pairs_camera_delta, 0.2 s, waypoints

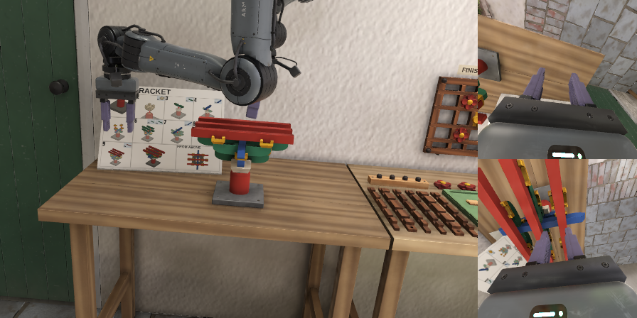R 36 -128 1122, -21 93 32, -4 31 -95, 31. L -305 -84 1047, -7 94 32, -100 -5 -7, 49. Base. Camera 508, 7 -95 -32

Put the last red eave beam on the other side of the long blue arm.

R: position x=+41 y=-12 z=+11 rotation rx=+0.0 ry=-0.6 rz=+2.0 | L: position x=-7 y=-2 z=-4 rotation rx=-0.2 ry=-0.1 rz=+0.1 | base forward=+0 left=+0 turn_left=+0.0
